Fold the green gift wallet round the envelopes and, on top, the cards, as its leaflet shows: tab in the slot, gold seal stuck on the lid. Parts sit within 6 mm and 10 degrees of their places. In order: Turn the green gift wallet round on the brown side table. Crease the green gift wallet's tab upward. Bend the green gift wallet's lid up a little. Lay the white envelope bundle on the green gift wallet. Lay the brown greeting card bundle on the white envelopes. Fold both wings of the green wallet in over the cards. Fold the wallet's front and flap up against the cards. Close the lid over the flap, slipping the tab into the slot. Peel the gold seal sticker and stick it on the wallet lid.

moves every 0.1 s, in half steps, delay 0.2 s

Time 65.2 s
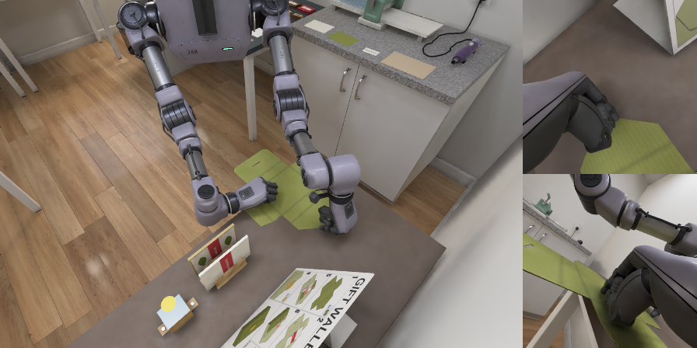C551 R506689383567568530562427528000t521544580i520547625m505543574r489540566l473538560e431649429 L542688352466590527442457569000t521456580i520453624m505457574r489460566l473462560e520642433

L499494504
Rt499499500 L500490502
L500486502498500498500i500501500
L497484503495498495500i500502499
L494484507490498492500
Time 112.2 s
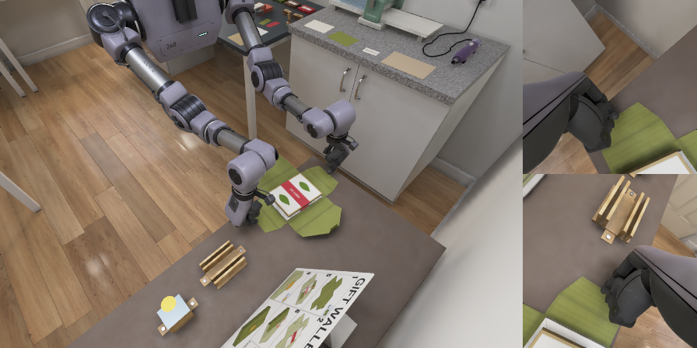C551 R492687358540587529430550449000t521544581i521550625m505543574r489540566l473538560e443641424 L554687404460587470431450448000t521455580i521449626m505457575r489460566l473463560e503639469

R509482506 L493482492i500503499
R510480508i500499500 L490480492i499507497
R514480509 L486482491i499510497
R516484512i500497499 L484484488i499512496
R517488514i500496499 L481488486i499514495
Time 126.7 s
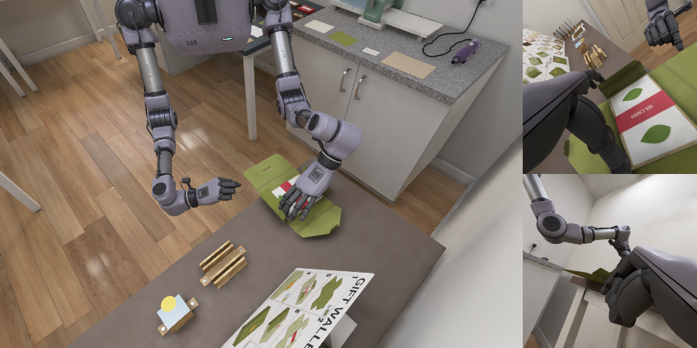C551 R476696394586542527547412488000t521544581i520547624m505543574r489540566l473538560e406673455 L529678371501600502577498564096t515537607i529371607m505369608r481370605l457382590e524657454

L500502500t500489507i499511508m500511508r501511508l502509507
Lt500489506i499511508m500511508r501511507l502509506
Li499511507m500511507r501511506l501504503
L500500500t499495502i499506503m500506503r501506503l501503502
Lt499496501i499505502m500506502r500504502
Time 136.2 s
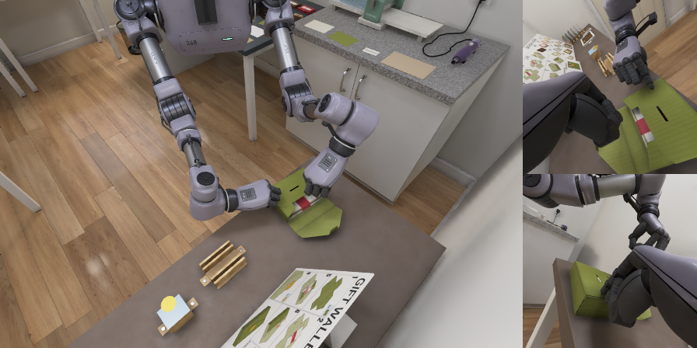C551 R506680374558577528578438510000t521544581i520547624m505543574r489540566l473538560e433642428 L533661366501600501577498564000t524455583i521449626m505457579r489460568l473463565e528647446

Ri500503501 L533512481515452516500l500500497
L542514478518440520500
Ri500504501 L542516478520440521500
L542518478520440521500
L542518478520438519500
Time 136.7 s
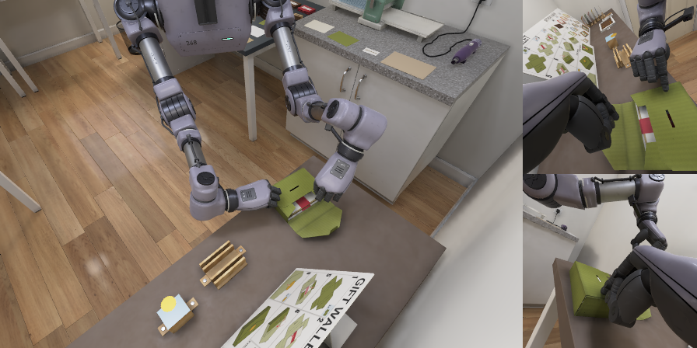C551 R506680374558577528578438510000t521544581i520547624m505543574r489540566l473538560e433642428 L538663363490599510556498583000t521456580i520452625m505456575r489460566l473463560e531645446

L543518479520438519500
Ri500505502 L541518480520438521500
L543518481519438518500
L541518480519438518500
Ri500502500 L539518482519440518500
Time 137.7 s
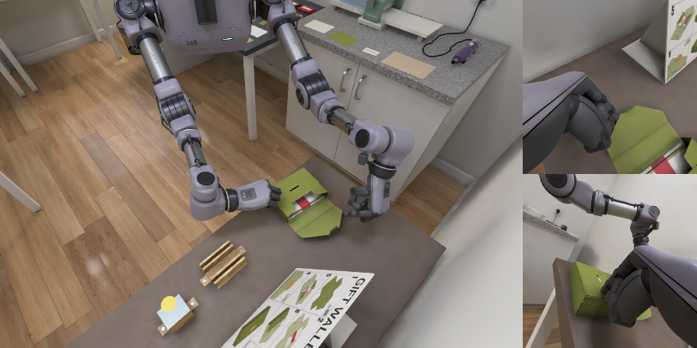C551 R507680374558577528578438510000t521544581i520548625m505543574r489540566l473538560e433642428 L559672352441580504456463581000t521456580i520452625m505456575r489460566l473463560e539634442

L502558490505480505500
L493560494
L492542500
L496516499500500500500
hold
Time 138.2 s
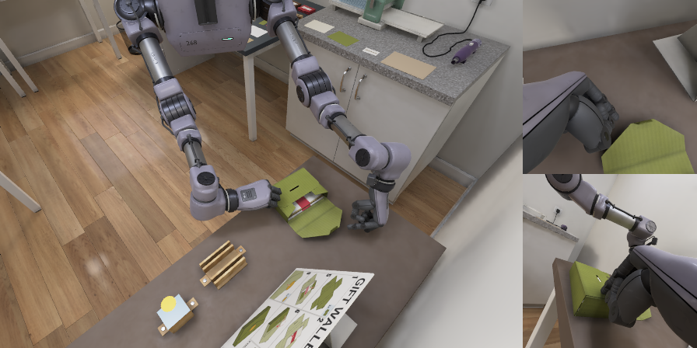C551 R507680374558577528578438510000t521544581i520548625m505543574r489540566l473538560e433642428 L561684349436576497442454568000t521456580i520453625m505456575r489460566l473463560e538632440

hold
hold
hold
L483498502
L466496505
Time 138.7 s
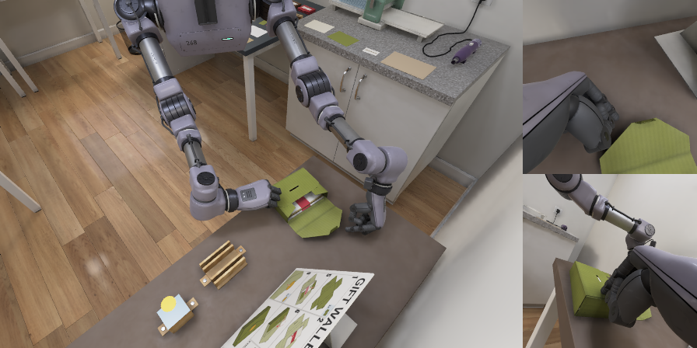C551 R506680374558577528578438510000t521544581i520548625m505543574r489540566l473538560e433642428 L560686349435576497442454568000t521456580i520453625m505456575r489460566l473463560e538632440

Ri500504501 L455492509
L461484508
Ri500504501 L471474510
L481468514
Ri500505501 L484466517498504498500
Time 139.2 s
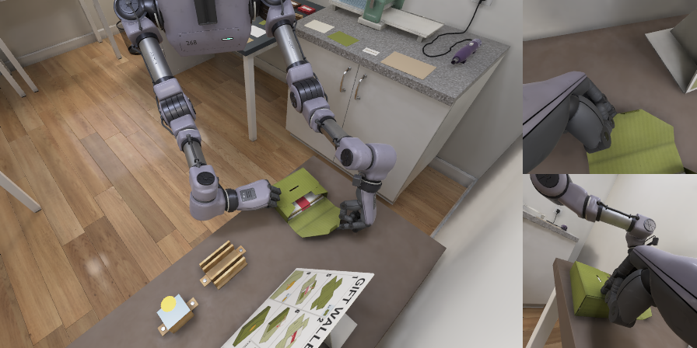C551 R506680374558577528578438510000t521544581i520548625m505543574r489540566l473538560e433642428 L553684351436577497442455568000t521456580i520452625m505456575r489460566l473463560e534641443

L484468519497510495500i500501500
L479468522491520492500
Ri500505501 L476472524486528489500
Ri500505501 L474474525483534486500
Ri501506501 L472478527483536484500
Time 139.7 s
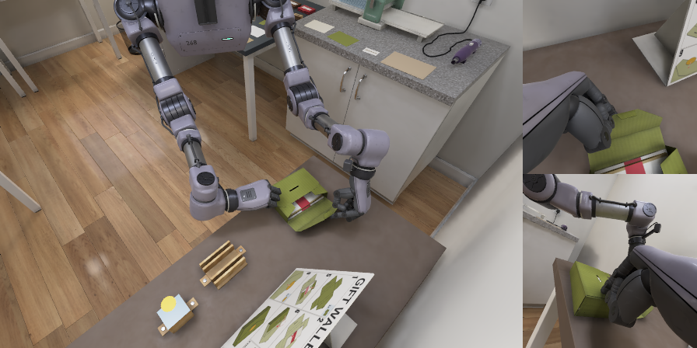C551 R506680374558577528578438510000t521544581i521548625m505543574r489540566l473538560e433642428 L548676355439579498446459573000t521456580i520453625m505456575r489460566l473463560e532647447

L469480528481540482500
L467484528480544481500
L467488530480546481500
L467492530480546481500
L467498532478546481500i500499500
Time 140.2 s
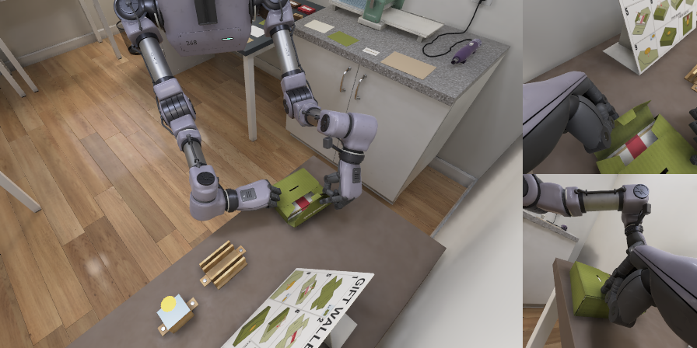C551 R506680374558577528578438510000t521544581i521549625m505543574r489540566l473538560e433642428 L540670363454589503474483595000t521456580i520454624m505456575r489460566l473463560e529657455

L467504532478546479500i500498501
L467508532478546479500
L467512530476548478500
L472516527476548478500
L474518525478544481500i500498501
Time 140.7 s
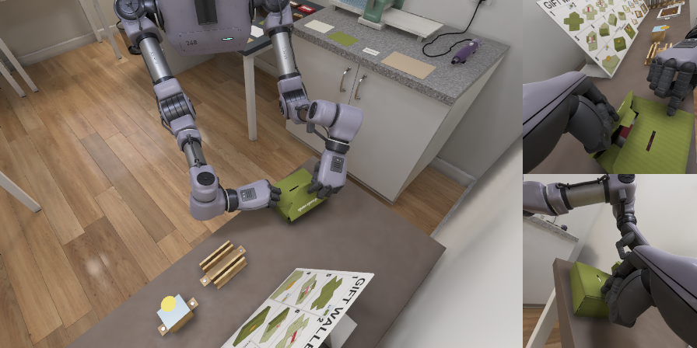C551 R506680374558577528578438510000t521544581i521549625m505543574r489540566l473538560e433642428 L533670371472596500510503599000t521456580i520454624m505456575r489460566l473463560e526663461

L484512515488528489500
hold
hold
hold
hold
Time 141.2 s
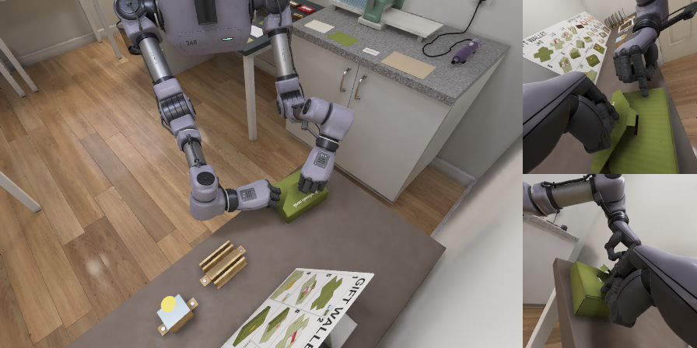C551 R506680374558577528578438510000t521544581i521550625m505543574r489540566l473538560e433642428 L528673375484598492540514590000t521456580i520452625m505456575r489460566l473463560e525667467

R499500504 L498504502497506497500
R496500507500502500500 L495508503493514494500i500501500
R494500509500504500500 L494510507491516492500
R494500509500504500500 L494510507491516492500
R494500509500504500500 L493510505491516492500
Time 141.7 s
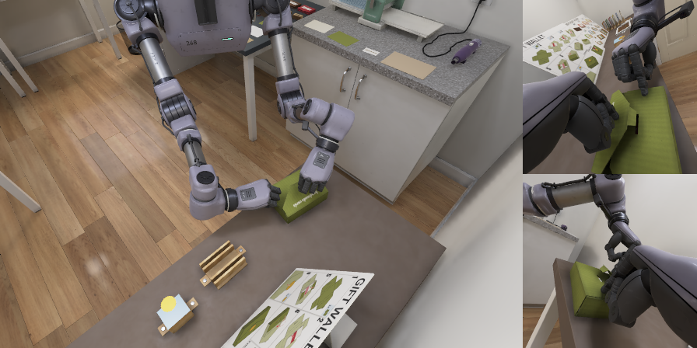C551 R506679374558577528578438510000t521544581i521550625m505543574r489540566l473538560e433644429 L528674375485598491545515588000t521456580i520452625m505456575r489460566l473463560e525667467

R494500507 L495510505493516492500
R497502505 L497506503497510497500
L500502502498504500500
L500500500
hold
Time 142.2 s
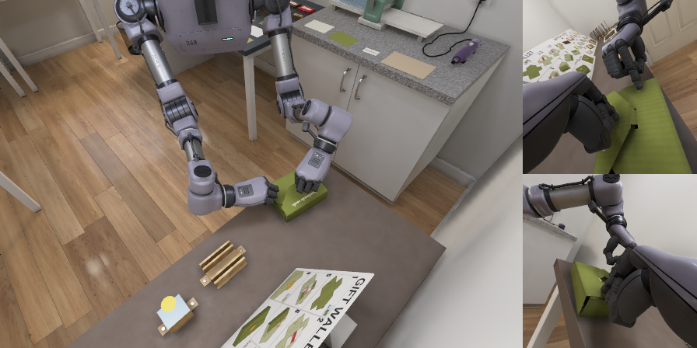C551 R505679376559577526578438507000t521544581i521551626m505543574r489540566l473538560e432649434 L527676377489598486557517580000t521456580i520453624m505456575r489460566l473463560e525668469

Ri500503500
R500500502500502500500
R497500503
R497502505
R497502505
R497500503
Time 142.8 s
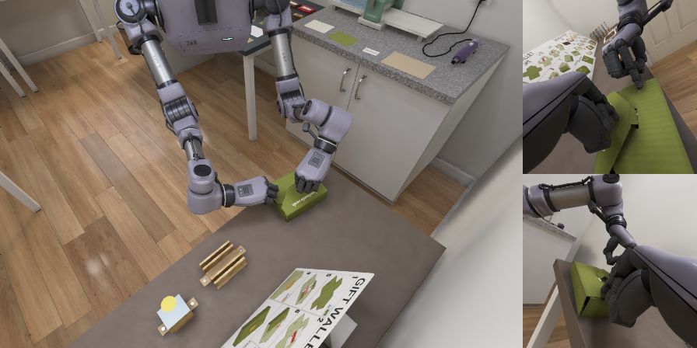C551 R505679377559577526578438507000t521544581i521550625m505543574r489540566l473538560e432651435 L527676376489598486557518580000t521456580i520453624m505456575r489460566l473463560e525668469

Ri500503500 Li500498501
hold
hold
L500502502
L500504502500502500500
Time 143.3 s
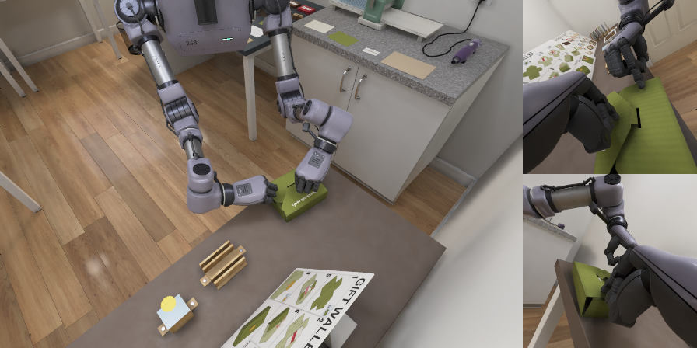C551 R504679377559577526578438507000t521544581i521550625m505543574r489540566l473538560e432651436 L527676376489598486557518580000t521456580i520453625m505456575r489460566l473463560e525668469

L498506502
L497506503
R500500498i500501500
R503502497 L500502502
R503502497500502500500 L500502500i500501500
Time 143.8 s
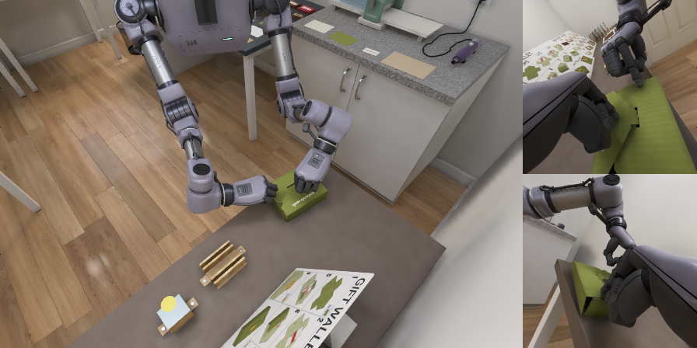C551 R504679377559577526578438507000t521544581i521549625m505543574r489540566l473538560e432651436 L526677377489598486558518580000t521456580i520452625m505456575r489460566l473463560e525669470

R503502497
L500504500
R500500498 L500504500i500501500
L500504500
hold
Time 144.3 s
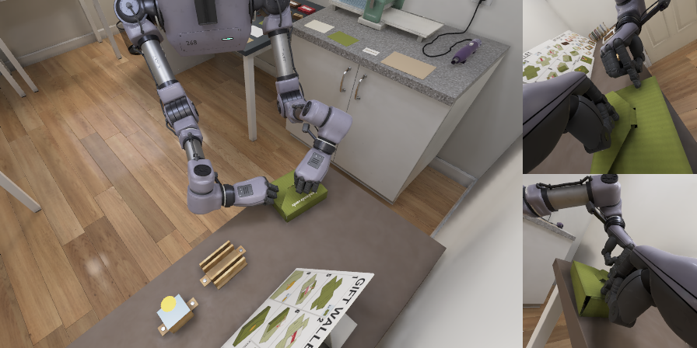C551 R505680376559577526578438506000t521544581i520547624m505543574r489540566l473538560e432650435 L526677377489598486558518580000t521456580i520453624m505456575r489460566l473463560e525669470

hold
hold
hold
L502502502490500506500
R502502498i500504501 L501502504481500512500
R502502498 L504504509478500516500
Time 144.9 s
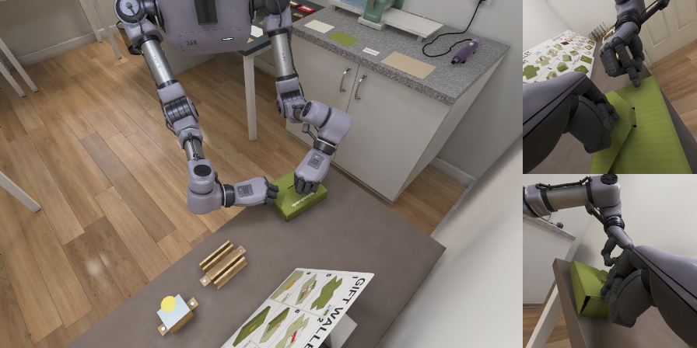C551 R505680376559577525578438506000t521544581i520547624m505543574r489540566l473538560e432650435 L526677377488598483557521579000t521456580i520453624m505456575r489460566l473463560e526669472

R503500497i500505501 L503502507478500518500
R503500497 L503504505476500517500
R503500497i500505501 L503504505476500515500
Ri500506501 L501506504486500509500
L498506502495500505500
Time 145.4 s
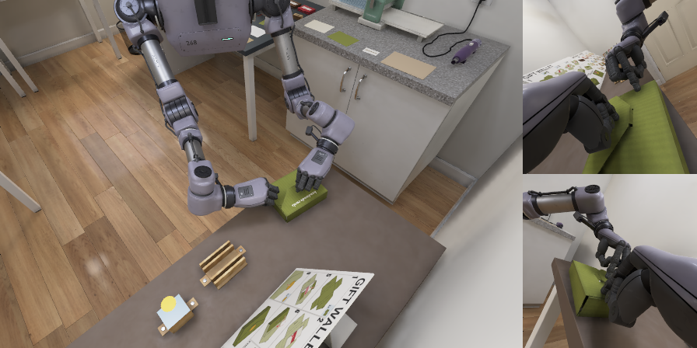C551 R505680375559577526578438506000t521544581i520548625m505543574r489540566l473538560e432649434 L526678378475591466553542573000t521456580i520453624m505456575r489460566l473463560e533672482

L496506501
Ri501506501 L497506503
hold
R500502502
Ri500501500
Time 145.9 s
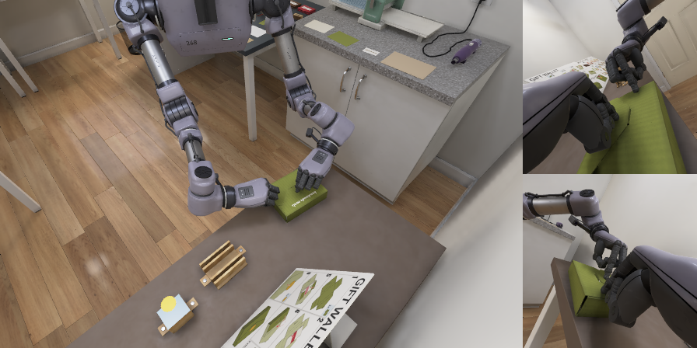C551 R506680375559577525578438506000t521544581i521550625m505543574r489540566l473538560e433649433 L526679378472588462552547571000t521456580i520453625m505456575r489460566l473463560e535673487

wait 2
R500492502
R496482499i500502501
R482476496i500502501 L498496502
R469474493i500501500 L498488502
R461474492i500499500 L498474500
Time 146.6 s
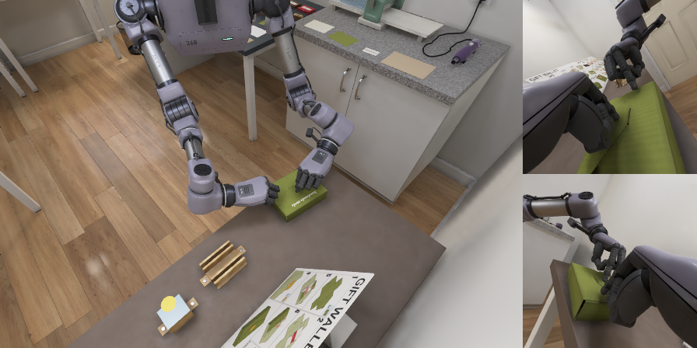C551 R505677375559577525578438506000t521544581i520548625m505543574r489540566l473538560e433649434 L526679378472588462552547571000t521456580i520453625m505456575r489460566l473463560e535673487

R459472491 L500462498
R461472490i500499500 L502452498
R463474490502498500500 L502448500
R478482495 L500466502
R492494498 L500486500
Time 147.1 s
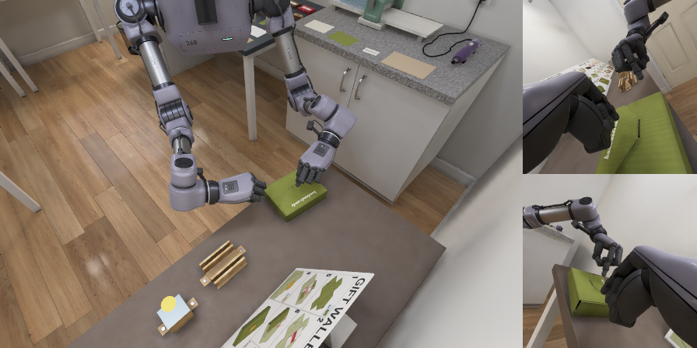C551 R494669372559577526578438506000t521544581i520547625m505543574r489540566l473538560e427651433 L526668378472588462552547571000t521456580i520453624m505456575r489460566l473463560e537671484

hold
hold
Ri500501500
Rt500500507i501509503
Rt498492529i502522505
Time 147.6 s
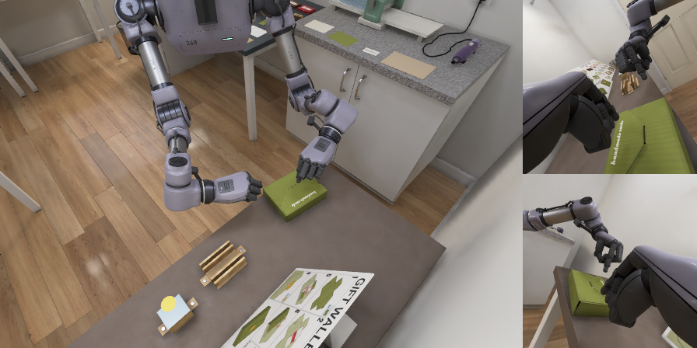C551 R493669372559577526578438506000t521544581i520547624m505543574r489540566l473538560e426651432 L526667378472588462552547571000t521456580i520453624m505456575r489460566l473463560e537671483

R500500500t495468542i504543504
Rt495450534i505549498
Rt497455515
Rt499472500i502519495
hold
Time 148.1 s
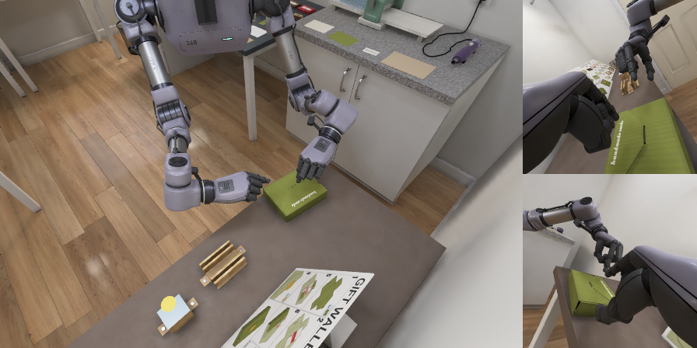C551 R493669372559577526578438506055t515499626i525597627m505543574r489540566l473538560e426651432 L526667378472588462552547571000t521456580i520453624m505456575r489460566l473463560e537671483

Rt500495498
hold
Rt500499500
hold
hold
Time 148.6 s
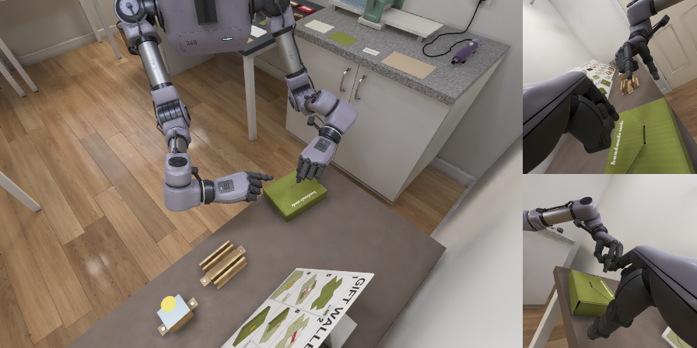C551 R493669372559577526578438506069t515488623i525601626m505543574r489540566l473538560e426651432 L526667378472588462552547571000t521456580i520453624m505456575r489460566l473463560e537671483

R482502461505524503500t500507502i500501500 L498494502502496500500
R464506423513550507500t500511502i500497500 L495488503504492501500
R448504407515560507500t500511501i499493500 L493486505503492503500
R444500408511560504500t500510500i499491500 L495486505502492502500
R440498409510558502500t500509499i499491499 L497486505503492503500
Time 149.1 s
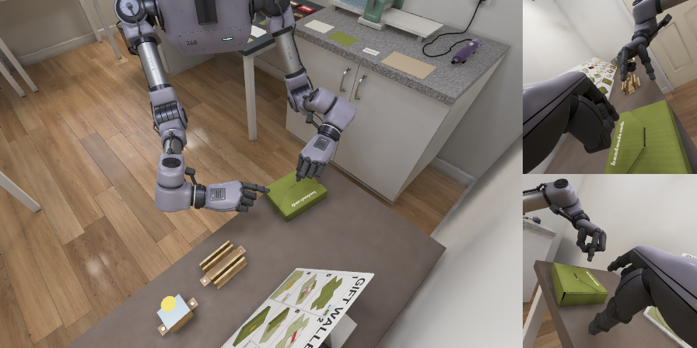C551 R488669362561577518579441485060t515496625i525598626m505543574r489540566l473538560e423652432 L525665379473589463549546574000t521456580i520453624m505456575r489460566l473463560e536671483

R433500412508558500500t500510500i499490500 L495488505503490503500
R426498415505556497500t500510500i499490500 L495492505503488503500
R421498420503554495500t500511500i499490500 L496496509505486503500
R416500425501552494500t500510500i499490500 L496496509505486503500
R415500430497550493500t500509500i499489500 L496496507503486503500
